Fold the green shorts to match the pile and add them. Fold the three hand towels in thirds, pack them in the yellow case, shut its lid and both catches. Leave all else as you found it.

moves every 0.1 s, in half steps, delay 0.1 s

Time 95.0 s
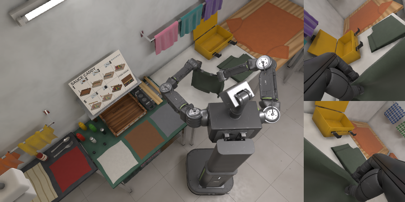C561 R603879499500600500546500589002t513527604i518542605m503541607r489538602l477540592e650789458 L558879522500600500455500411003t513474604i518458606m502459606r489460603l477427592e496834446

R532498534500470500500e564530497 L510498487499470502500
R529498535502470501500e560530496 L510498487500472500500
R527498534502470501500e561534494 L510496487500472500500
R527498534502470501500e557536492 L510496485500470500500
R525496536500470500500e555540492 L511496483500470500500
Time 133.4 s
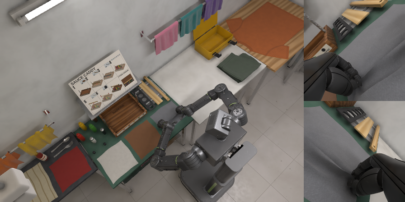C561 R517949459500600500435500576000t516541602i517550604m506544604r489543602l477544592e598879469 L482949431500600500565500424000t515463603i518453605m505456605r490459603l476458592e476900340

R499494502 L498496499
R496486505 L497488503
R495478507 L494480504
R493472508 L493474506502500501500
R491470512503500503500 L491470512503500503500
R487468516507500505500 L488466515507500505500
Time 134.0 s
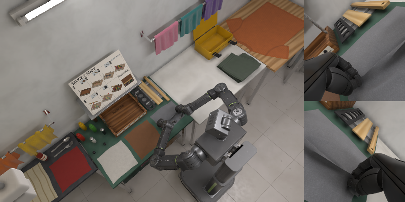C561 R515945460500600500435500576000t516541602i517550605m506544604r489543602l477544592e598878470 L481945432500600500565500424000t515461602i518452605m505457605r490459603l476458592e475899341

R486466518508500507500 L484466519508500507500t504467476
R484466519510500508500 L484466519510500508500e489486511
R484466519510500508500 L483466521510500508500
R483466521510500508500 L484466519510500508500m499511494
R483464521510500508500 L481466520510500508500r500501500
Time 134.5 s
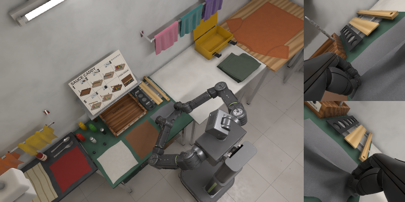C561 R512938465495600506435492576000t516541602i517550605m506544604r489543602l477544592e598875471 L477938437495600506565508424000t515460602i518451606m505458605r490459603l476458592e473897343

R483466521512500509500e494484504 L481466520512500509500i498524488
R482468523516500513500 L480468522516500513500t504468477l501501500
R480470522520500519500 L480470522520500519500
R480472524525500523500 L480472524525500523500i498526487
R480474524525500523500 L480474524525500523500m502511494r500501500
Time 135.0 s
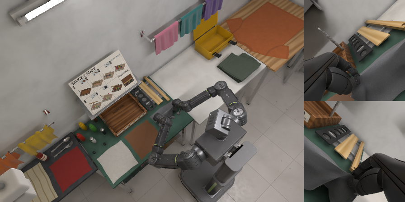C561 R507932470485597518437476574000t517541602i517550605m506544604r489543602l477544592e598874471 L472932442484597518563524426000t514457601i518450606m503459605r490460603l477459592e473896343

R487482516519500516500 L487482516519500516500
L493490508
Lt505470478l500501500
hold
Li498527487
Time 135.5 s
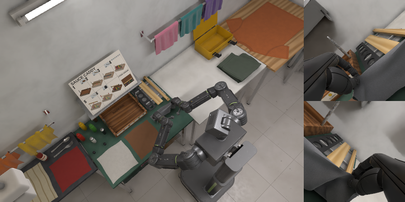C561 R505929473478594526439466571000t517541602i517550605m506544604r489543602l477544592e598875471 L470930445478594526561534428000t514457601i518449606m502461604r490461603l477460592e474897343

hold
hold
Lt504471478
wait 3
R503506499505500504500 L501506496505500504500
R503516497510500508500 L504514495510500508500
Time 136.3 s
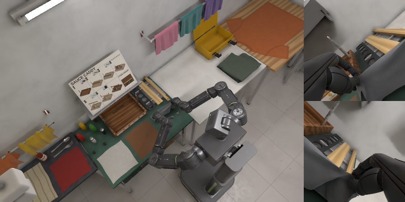C561 R505929473478594526439466571000t517541602i517550605m506544604r489543602l477544592e598875470 L470930445478594526561534429000t515456601i519449607m503464603r490461603l477460592e474897343

R503522497513500510500 L504522495513500510500
R507522494513500511500 L505524493513500510500
R511520489511500511500e503518493 L509520488512500509500
R516516483510500508500 L516518483510500508500
R517514479508500507500 L517514479508500507500
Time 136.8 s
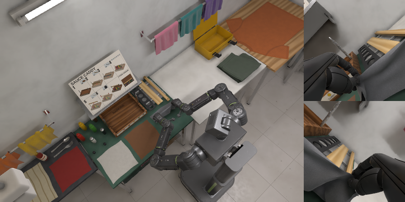C561 R506934472471590533442456568000t517541602i517550605m506544604r489543602l477544592e599879469 L471934444472590533558543432000t515456601i519449607m503464602r490461603l477460592e476901339

R520512478507500505500 L520512478506500507500
R520512478507500505500 L520512478507500505500i497528486
R520514478507500505500 L520512478507500505500
R520514478507500505500 L520514478507500505500e505508483
R520514478505500504500 L520514476505500504500
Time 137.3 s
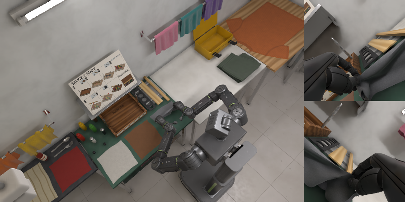C561 R509936468468587537443451566000t517541602i517550605m506544604r489543602l477544592e600882468 L474936440468587537557549434000t515455601i519449607m503464602r490461603l477460592e478903335

R520514478503500503500 L520516476503500503500
R520514476503500503500 L518516475503500503500
R520516476503500503500e514526486 L518516477503500503500
R520516476503500503500e517530483 L520514478505500504500
R520516478503500503500e520530482 L520516476
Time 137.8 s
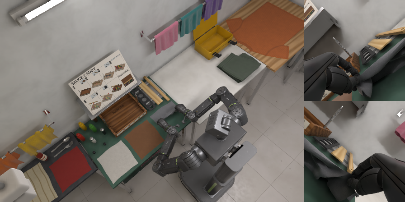C561 R513939463466585540445448565000t517541602i517550605m506543604r489543602l477544592e603888465 L478940435466585540555552435000t515455601i519449607m503465602r490461603l477460592e480905331

R520514478505500504500e518528481 L520514478504500501500
R519514480e518528481 L518516477504500501500
R519516480504500501500e518526481 L517514479503500503500
R516516481503500503500e517526483 L516516481503500503500
R516514481503500503500e516524483 L516514481503498503500
